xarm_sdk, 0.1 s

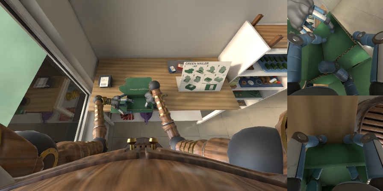R 524 -84 877, -3 0 -100, -69 72 2, 66, tips 0 -43 179, 42 0 178, 0 42 178, -44 0 179. L 506 107 899, -1 -94 -34, -100 1 0, 164, tips 0 73 179, 60 0 178, 2 -111 179, 26 0 113. Base. Head -1 62. Camera 100 0 1835, 47 -1 -88, -2 -100 0
right.set_servo_cartesian([524.4, -84.1, 876.6, 178.7, -1.3, -136.4])
right.set_gripper_position(286)
right.move_thumb(0.0, -42.9, 178.9)
right.move_index(42.5, 0.2, 178.5)
right.move_middle(0.2, 42.4, 178.4)
right.move_ring(-43.5, -0.2, 178.8)
left.set_servo_cartesian([505.8, 106.8, 898.6, 179.6, -70.2, -90.1])
left.set_gripper_position(714)
left.move_thumb(0.0, 73.0, 178.8)
left.move_index(59.8, 0.0, 178.5)
left.move_middle(1.7, -110.6, 179.4)
left.move_ring(25.7, 0.0, 113.4)
base.move(0.0, 0.0, 0.0)
head.move(-0.9, 61.9)

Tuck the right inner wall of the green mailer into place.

right.set_servo_cartesian([524.8, -83.5, 910.0, 179.3, -0.7, -135.4])
right.set_gripper_position(285)
right.move_thumb(0.0, -42.8, 178.8)
right.move_index(43.1, -0.6, 178.6)
right.move_middle(0.1, 42.0, 178.6)
right.move_ring(-41.9, -0.2, 178.0)
left.set_servo_cartesian([505.7, 106.7, 898.3, 179.9, -70.1, -90.5])
left.set_gripper_position(651)
left.move_thumb(0.0, 70.2, 178.6)
left.move_index(60.2, 0.0, 178.6)
left.move_middle(1.9, -107.0, 180.9)
left.move_ring(25.6, 0.0, 113.5)
base.move(-0.2, 0.0, 0.0)
head.move(-0.8, 61.9)
